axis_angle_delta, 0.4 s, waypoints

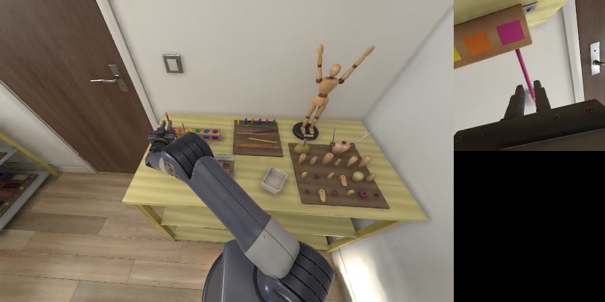R 629 493 118, 99 11 0, -11 99 0, 19. Base. Head 4 50. Camera 18 161 662, 64 4 -77, 7 -100 0

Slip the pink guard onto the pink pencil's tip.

position: -7.1 -2.8 6.2; rotation: 0.92 0.39 -0.08 13.3
base: 0.0 0.0 0.0
head: 0.0 -0.1
